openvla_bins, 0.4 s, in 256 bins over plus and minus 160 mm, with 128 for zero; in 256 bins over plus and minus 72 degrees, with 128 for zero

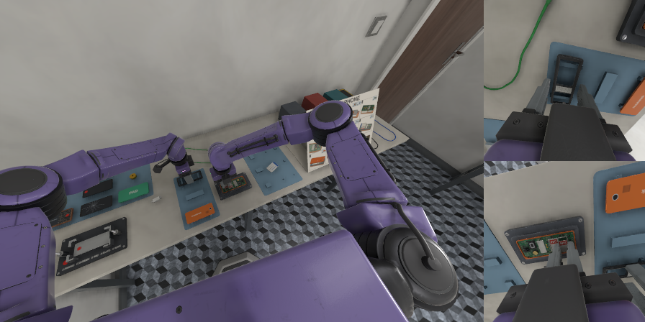R -74 101 719, 0 58 81, -91 33 -24, 15. L -247 67 744, 0 58 81, 41 74 -53, 55. Base. Head -17 54. Camera 1533, 0 -58 -81

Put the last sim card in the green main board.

128 130 131 128 128 128 37 129 133 135 128 128 128 150 128 128 128 128 128
